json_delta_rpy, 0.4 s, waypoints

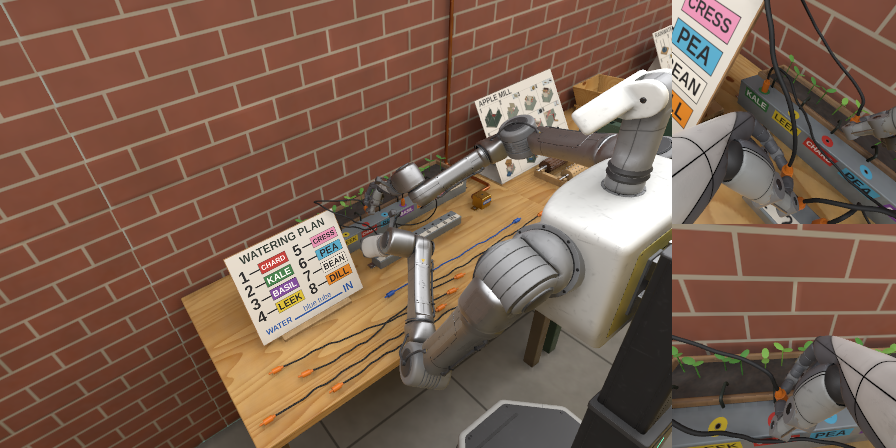R 786 63 137, 20 48 -85, 92 -39 0, 2, tips 18 38 122, 19 63 123, 7 48 68, -11 47 60. L 666 102 88, 45 -67 -60, -65 -70 29, 1, tips 18 -38 122, 20 -62 123, 7 -48 67, -11 -47 60. Base. Camera -228 740 1003, 70 -38 -60, -55 -83 -12

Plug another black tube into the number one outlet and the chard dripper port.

{"right": {"position": {"x": 2.1, "y": 3.7, "z": -20.9}, "rotation": {"roll": 11.7, "pitch": -3.0, "yaw": -0.7}, "grip": 0.00, "thumb": {"thumb_x": 2.0, "thumb_y": 21.1, "thumb_z": -9.0}, "index": {"index_x": 3.9, "index_y": -19.1, "index_z": -11.1}, "middle": {"middle_x": 0.0, "middle_y": 0.0, "middle_z": 0.1}, "ring": {"ring_x": 0.0, "ring_y": 0.2, "ring_z": -0.4}}, "left": {"position": {"x": 2.4, "y": -1.8, "z": -14.5}, "rotation": {"roll": 9.3, "pitch": -2.3, "yaw": 0.1}, "grip": 0.00, "thumb": {"thumb_x": 3.0, "thumb_y": -21.9, "thumb_z": -10.0}, "index": {"index_x": 3.3, "index_y": 20.2, "index_z": -12.1}, "middle": {"middle_x": 0.0, "middle_y": 0.0, "middle_z": 0.4}, "ring": {"ring_x": 0.0, "ring_y": 0.6, "ring_z": -0.1}}, "base": {"forward": 0.2, "left": 0.0, "turn_left": 0.0}}
